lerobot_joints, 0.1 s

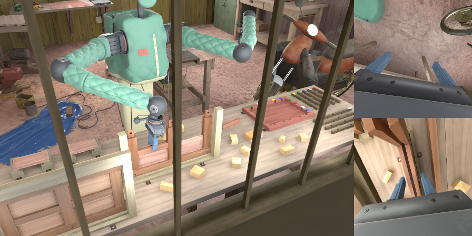R joints 100 46 -108 89 91 -86 -43, 869 -340 171, -2 -15 -99, -100 8 0, 40. L joints 87 15 79 124 86 101 41, 247 767 283, 0 0 -100, 0 100 0, 110. Torso joints 661. Base. Camera 1906 -812 1038, -73 43 -54, 51 86 0
{"right_j1.pos": 100.0, "right_j2.pos": 45.9, "right_j3.pos": -107.7, "right_j4.pos": 89.1, "right_j5.pos": 90.8, "right_j6.pos": -85.9, "right_j7.pos": -43.0, "right_grip.pos": 37, "left_j1.pos": 87.5, "left_j2.pos": 15.3, "left_j3.pos": 79.0, "left_j4.pos": 123.9, "left_j5.pos": 85.7, "left_j6.pos": 101.4, "left_j7.pos": 40.7, "left_grip.pos": 100, "t1.pos": 661.3, "forward.pos": 0.0, "left.pos": 0.0, "turn_left.pos": 0.0}

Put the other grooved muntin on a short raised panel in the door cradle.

{"right_j1.pos": 102.8, "right_j2.pos": 47.6, "right_j3.pos": -108.0, "right_j4.pos": 93.0, "right_j5.pos": 92.0, "right_j6.pos": -87.6, "right_j7.pos": -41.3, "right_grip.pos": 37, "left_j1.pos": 87.5, "left_j2.pos": 15.3, "left_j3.pos": 79.0, "left_j4.pos": 123.9, "left_j5.pos": 85.7, "left_j6.pos": 101.4, "left_j7.pos": 40.7, "left_grip.pos": 100, "t1.pos": 660.9, "forward.pos": 0.1, "left.pos": 0.0, "turn_left.pos": 0.0}
